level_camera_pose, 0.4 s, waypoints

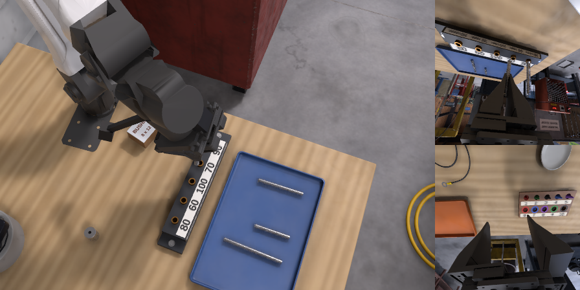R -70 606 -235, -6 100 2, 21 -1 98, 75. L -37 646 287, 55 82 -15, 27 -1 96, 7. Camera 723, 0 90 43, 100 0 0
R482651191494600502521499598075 L491662322555582485527499596007

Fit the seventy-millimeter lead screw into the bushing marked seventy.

L491663324555582485527500596000
